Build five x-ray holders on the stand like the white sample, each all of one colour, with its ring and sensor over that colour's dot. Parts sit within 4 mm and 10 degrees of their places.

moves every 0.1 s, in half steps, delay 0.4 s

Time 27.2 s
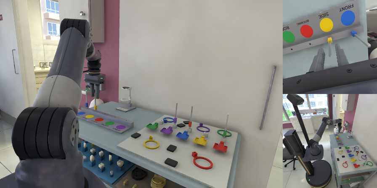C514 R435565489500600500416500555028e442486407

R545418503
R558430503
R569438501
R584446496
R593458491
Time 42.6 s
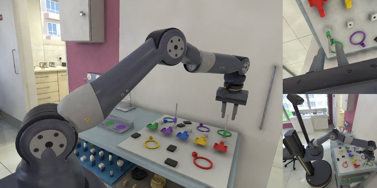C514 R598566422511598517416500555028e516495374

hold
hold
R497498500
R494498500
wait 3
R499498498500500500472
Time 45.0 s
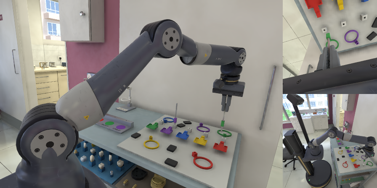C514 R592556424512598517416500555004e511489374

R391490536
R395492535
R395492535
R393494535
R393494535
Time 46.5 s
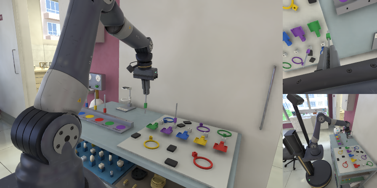C514 R503549456511598517417500555004e463463374

R414520529
R438528520
R462530512
R486530502
R499520498
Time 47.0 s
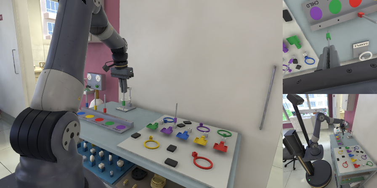C514 R478551465511598517417500555004e456464378

hold
hold
hold
hold
hold
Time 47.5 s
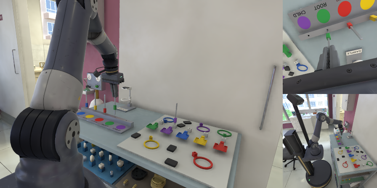C514 R468559469511598517416500555004e453466382

R503500497
hold
R503500497
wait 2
R502502499
R500508497
R500512497
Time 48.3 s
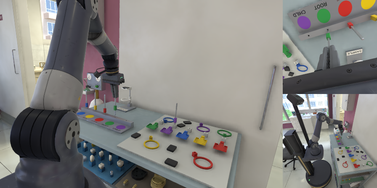C514 R469559469511598517416500555004e454466382

R500512497
R502518499
R502522499
R502524496
R502520496
R500512497
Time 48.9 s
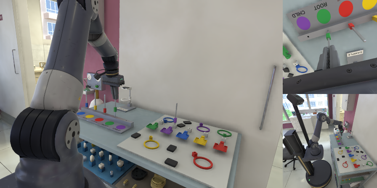C514 R469562469511598517416500555004e454467384

hold
hold
R502500499500500500524
hold
hold
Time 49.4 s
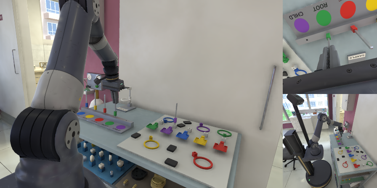C514 R469567469511598517416500555004e454468386

hold
R500498497
hold
hold
hold
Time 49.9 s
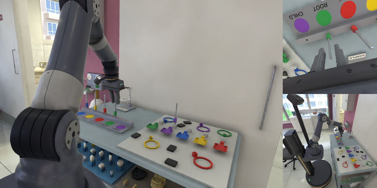C514 R469568469511598517416500555028e454468386

hold
R502486499
R503470500
R513462512498500501500
R528462529
R552468548497500503500
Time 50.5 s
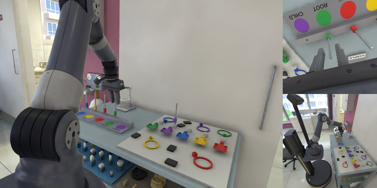C514 R469567469511598517416500555028e454468385

R574472558494500502500
R591478553494500502500
R596482541495500504500
R605484523495500504500
R609488506494500502500
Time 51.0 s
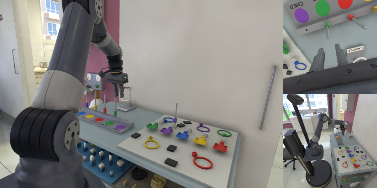C514 R477558477509598515416500555028e459472392

R609490488494500502500
R608490472495500504500
R602492456495500504500
R600494445494500502500
R591498437494500502500
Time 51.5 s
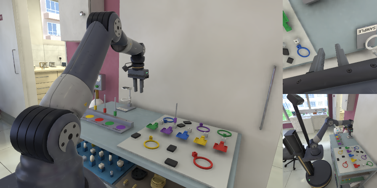C514 R505554484506599509416500555028e473484401

R587500430494500502500
R580504425494500502500
R573510423494500502500
R554522434
R538534449498500501500
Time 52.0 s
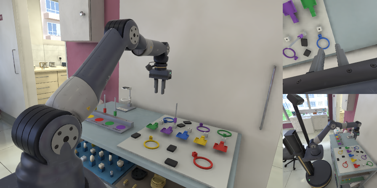C514 R532553470502600504416500555028e487486396

R519544473498500501500
R506552489
R500546497
R499528498
R499512498
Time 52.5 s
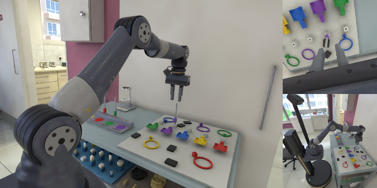C514 R548559454500600501416500555028e493486391

hold
R499500498
hold
hold
hold
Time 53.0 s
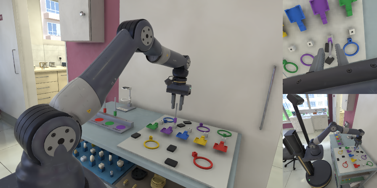C514 R548568453500600500416500555028e494487392

R499498498
hold
hold
R499498498500500500472
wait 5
R499492498
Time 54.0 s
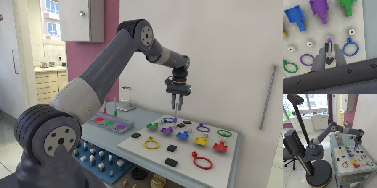C514 R548568454500600500416500555019e494487392

R499482498
R499466498
R497450497
R486444499
R463450500
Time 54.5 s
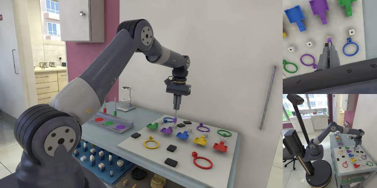C514 R548567454500600500416500555004e494487392

R438458501
R418470503
R405478503
R399484503
R396488503
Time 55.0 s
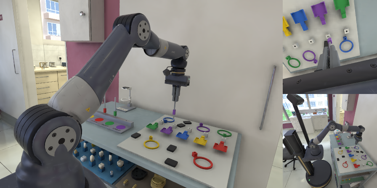C514 R542555454500600500416500555004e488480389

R396490503
R398494504
R398496504
R402502503
R406510502
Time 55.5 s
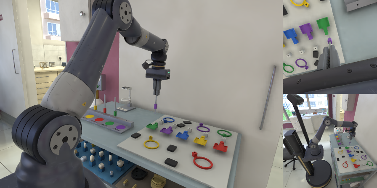C514 R519550455500600500416500555004e476472385

R426522500
R450534501
R476536500
R492530499
R499518498
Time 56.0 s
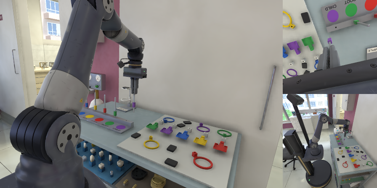C514 R489552457500600500416500555004e462466381

hold
hold
hold
hold
hold
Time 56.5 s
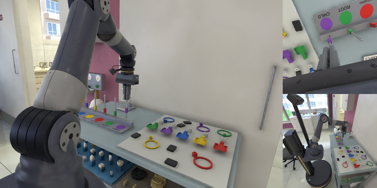C514 R484559458500600500416500555004e462467383

R503498497
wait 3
R500504497
R500510497
R500512497
R500514497
R500518497
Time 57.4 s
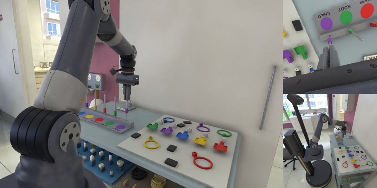C514 R485559457500600500416500555004e462467383

R500522497
R500524497
R500520497
R500512497
hold
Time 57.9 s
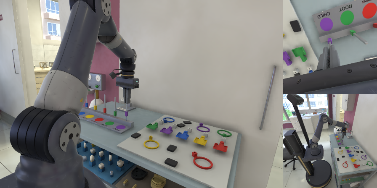C514 R484564457500600500416500555004e462468384

hold
R500500497500500500524
hold
hold
hold
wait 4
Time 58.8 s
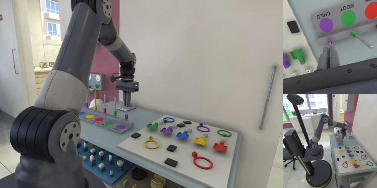C514 R484568457500600500416500555004e463469386

hold
hold
hold
hold
R502486499500500500503
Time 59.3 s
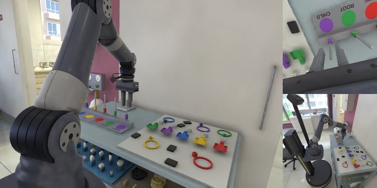C514 R484568457500600500416500555028e463469386

R501474502
R508466509
R517466522498500501500
R540480542497500503500
R560498557497500503500
R575512556497500503500
R587520549497500503500
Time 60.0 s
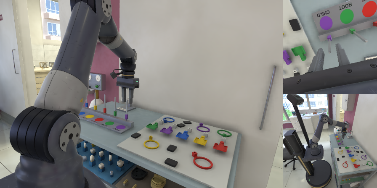C514 R486561460500600499416500555031e463469386

R595526536496500501500
R596530522496500501500
R597532508497500503500
R595534494497502503500
R592538481
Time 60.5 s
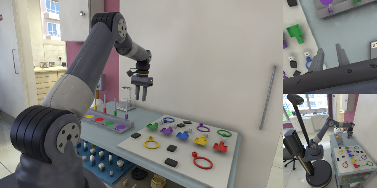C514 R507565474497600495416500555031e476485401

R584542472497500500500
R561546473
R538548480498500501500
R518538487
R505524493
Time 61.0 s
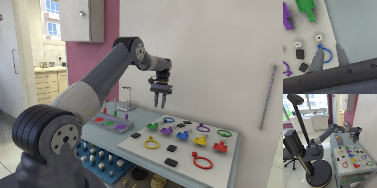C514 R531574472495600492417500555031e488499406

R499512498
R499502498
hold
hold
hold
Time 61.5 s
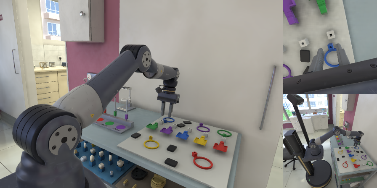C514 R538584469494599491417500555031e495505406

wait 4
R499516498
R499532498
R499536498
R499528498
R499518498
hold
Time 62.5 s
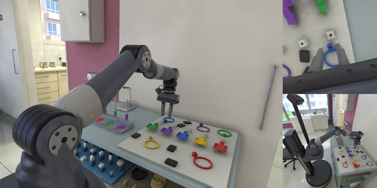C514 R538586469494599491417500555031e495506407

hold
hold
R500498497500500500469
hold
hold
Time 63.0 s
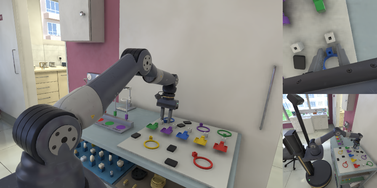C514 R538592469494599491417500555031e495508408

hold
hold
hold
R499490498
R499476498
R497458500502498499500
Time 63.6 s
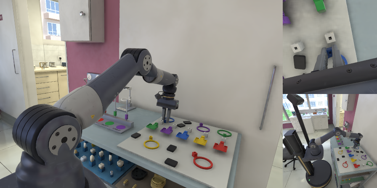C514 R538592469494599491417500555013e495508408

R491440502500492500500
R472428511500474500500
R446428523500450500500
R424434529500436500500
R411444529500428500500
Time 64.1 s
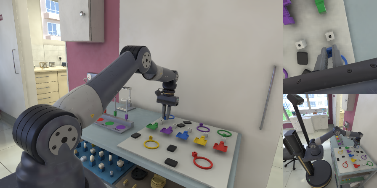C514 R537586469495599491416500554013e495506407

R407454527500426500500
R409462526500424500500
R410464525500424500500
R411468522498426501500
R409470521498424501500
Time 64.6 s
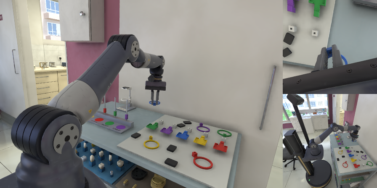C514 R519568476500599490400501503013e484497407

R411472519501424502500
R412474518501426502500
R411474516501424502500
R409476518500424500500
R411474516500426500500
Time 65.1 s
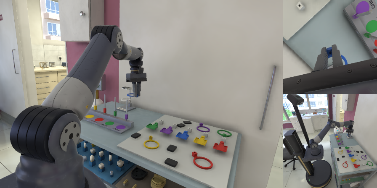C514 R492559484507599492427500431013e466489408

R408474516500426500500
R410476515501426502500
R408478513501426502500
R404478515501424502500
R401480517500426500500
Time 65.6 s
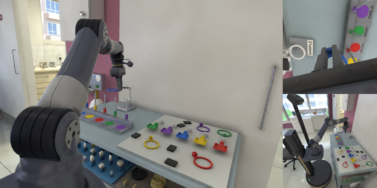C514 R467553490511599499491500400013e454485406

R395480517500424500500
R393484517501426502500
R395490517501432502500
R412500515500450500500
R437516510500478500500
